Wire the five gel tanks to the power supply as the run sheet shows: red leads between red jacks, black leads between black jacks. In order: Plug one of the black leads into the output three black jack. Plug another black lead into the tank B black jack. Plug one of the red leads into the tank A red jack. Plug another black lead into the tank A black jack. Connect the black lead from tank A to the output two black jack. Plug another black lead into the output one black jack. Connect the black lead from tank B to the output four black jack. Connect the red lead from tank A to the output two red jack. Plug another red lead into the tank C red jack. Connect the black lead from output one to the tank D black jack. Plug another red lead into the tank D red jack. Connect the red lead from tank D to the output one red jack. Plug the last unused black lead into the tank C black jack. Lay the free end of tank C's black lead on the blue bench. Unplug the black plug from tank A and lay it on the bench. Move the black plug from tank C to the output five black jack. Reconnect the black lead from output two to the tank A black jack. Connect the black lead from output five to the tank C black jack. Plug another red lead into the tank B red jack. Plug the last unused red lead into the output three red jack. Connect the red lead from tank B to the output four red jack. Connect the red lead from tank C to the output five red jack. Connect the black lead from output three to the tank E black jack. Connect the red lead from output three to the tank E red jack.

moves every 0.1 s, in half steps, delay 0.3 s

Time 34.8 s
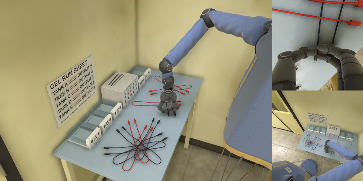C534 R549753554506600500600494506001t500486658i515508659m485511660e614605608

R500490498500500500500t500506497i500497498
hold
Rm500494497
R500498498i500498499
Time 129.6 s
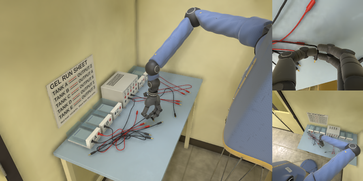C534 R517746533495600497584506555000t500487659i515508659m485511661e588600599

R485482515500568498500
R487486512500574498500
R489488512502576498500e502512500
R489490512502576498500e500510500
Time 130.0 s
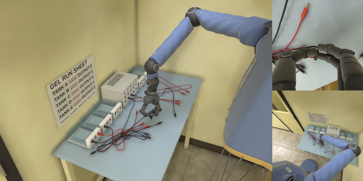C534 R515744536494600498595506530000t500487659i515507659m485511661e588600599

R488490510500576498500e498516498
R490490510500576498500e498516498
R492492511500576498500e502512500
R492492511500576500500
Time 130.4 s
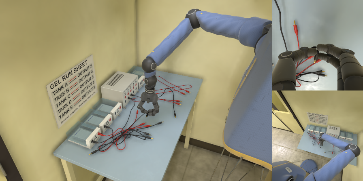C534 R512742539496600501596505472000t500487659i515506659m485511661e589602599

R490492508500578500500
R490492508500576498500
R492492511500576498500e498514498
R492492509500576500500e504510501
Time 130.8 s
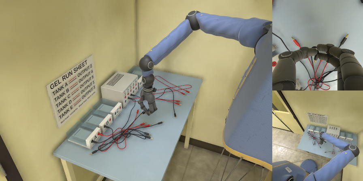C534 R510741542497600503564504423000t500487659i515506659m485512661e589605599

R490494508500578500500
R490494510500578500500
R492494511500576500500
R492492511500576500500e508514502
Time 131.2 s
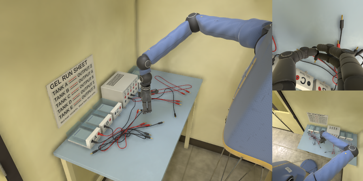C534 R508740544500600503510503401000t500487659i515506659m485512661e589609598

R492494511500576500500e506512501
R490492510500576502500e510516502
R489492512500578502500e512518502
R489492514500576500500e510514502
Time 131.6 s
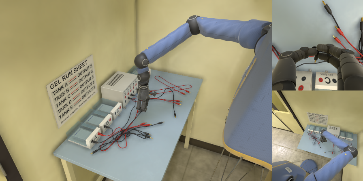C534 R506739547501600502452502412000t500488659i515506659m485512661e590612598

R489494512500576500500e496494499
R487492512500578502500e496482501
R485490515500576502500e500500500
R481494521500570502500e502514498
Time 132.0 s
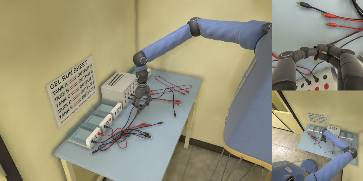C534 R503738550501600500411501454000t500487659i515507659m485512661e592615599

R475504534500544500500e493512494
R465512542502518500500
R471522533
R481524521
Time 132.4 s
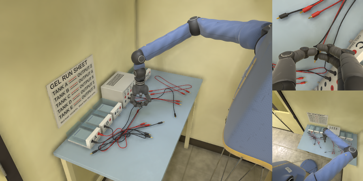C534 R499738555500600500400500507000t500487659i515507659m485512661e591614599

R492514509
hold
hold
hold
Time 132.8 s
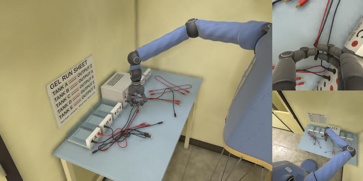C534 R494743562501600500401501511000t500487659i515507659m485512661e588617597

hold
R502498509
R505498517
R506496520
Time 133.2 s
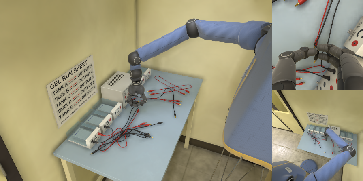C534 R494743562500600500401500511000t500487659i515507659m485512661e588617597

R506496520
R506496520
R506496520
R508496520
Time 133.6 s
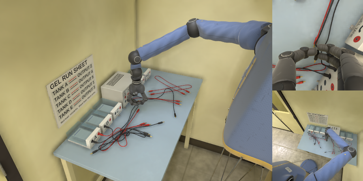C534 R494743566500600500401500511000t500487659i515508659m485512661e590617597

R508496522
R508496522e505496503
R507496518e505494503
R502496509
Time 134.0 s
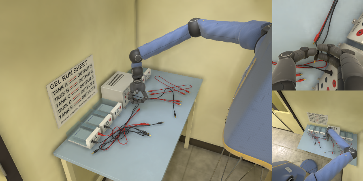C534 R496743571500600500401500511000t500487659i515508659m485512661e592616599

hold
hold
hold
hold
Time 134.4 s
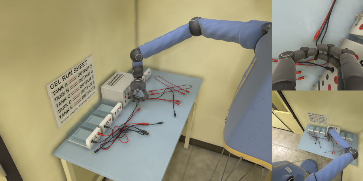C534 R497743575500600500401500511000t500487659i515508659m485512661e594615599

R511492484500482500500
R518488473500460498500
R508490473501442494500
R495496476503428495500e458482485
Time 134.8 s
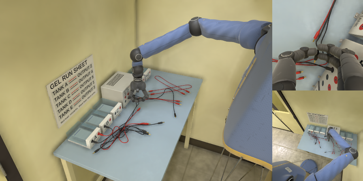C534 R497743574500600500400500509000t500487659i515508659m485512661e594615599

R482496486505424495500e455478483
R477496493505424495500e453482480
R476496497505424495500e457480481
R478498499505424497500e466478485
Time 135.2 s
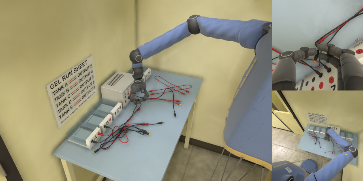C534 R498742570503600503408503462000t500487659i515508659m485512661e590612598

R477500501506424499500
R475506503506428499500
R477514503506450499500
R480516506504472501500
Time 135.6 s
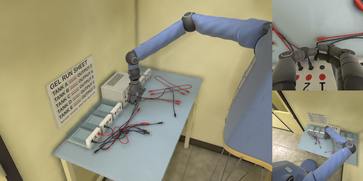C534 R492742570502600508445508417000t500487659i515508660m485512661e582606595

R489510502
hold
hold
R500496498
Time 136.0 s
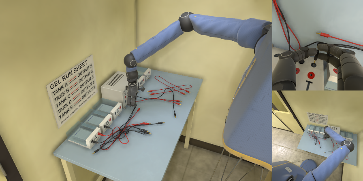C534 R487746571500599512475511404000t500487659i515508660m485512661e577605592

hold
hold
hold
R500496500500498500500
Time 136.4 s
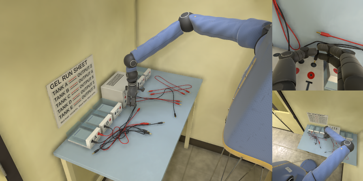C534 R487746571499599512475511404000t500487659i515508660m485512661e576606592

R498496502500496498500
R493496505500496498500
R491496504500496500500
R491496504500498500500
R491496504
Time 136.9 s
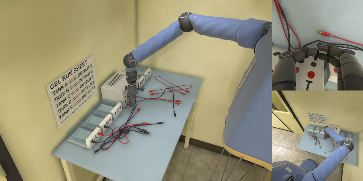C534 R486746572500599512477511403000t500487659i515508660m485512661e576606592

R491496502
R491496502
R489496504
R489496504
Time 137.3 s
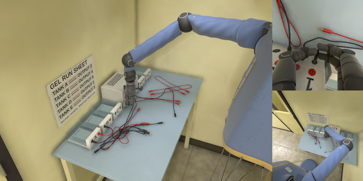C534 R484746573500599511478511403000t500487659i515509660m485512661e574606591

R487498503
R487498503
R485494503
R485494505
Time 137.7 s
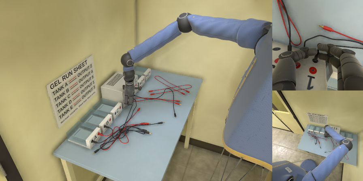C534 R482746574500599511478511403000t500488659i515509660m485512661e573606590

R482496507
hold
R496496499
R500496498
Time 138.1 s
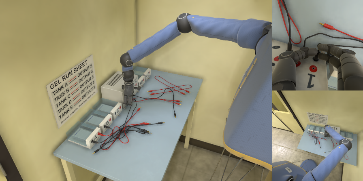C534 R480746575500599511478511403000t500488659i515509660m485512661e572606589

R503496496
R503496496
hold
hold
